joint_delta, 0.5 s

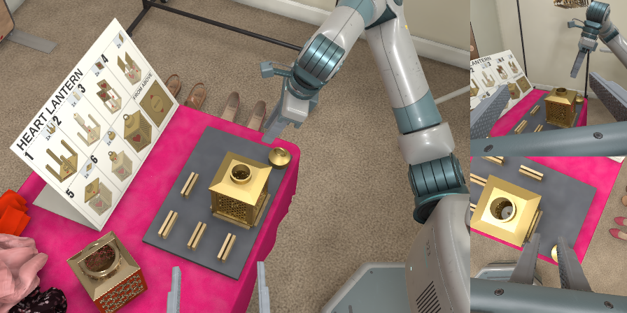R joints 151 53 -108 115 -62 97 69, 468 -299 192, 31 -5 -95, -16 -99 0, 27. L joints 78 31 -22 96 -60 72 -12, 575 84 316, 1 -100 -7, -99 -2 10, 128. Torso joints 316. Base. Camera 556 413 1150, -1 -56 -83, -100 1 1

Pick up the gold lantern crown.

R489604488612465499511500 L501500500499500500500500 B500500500
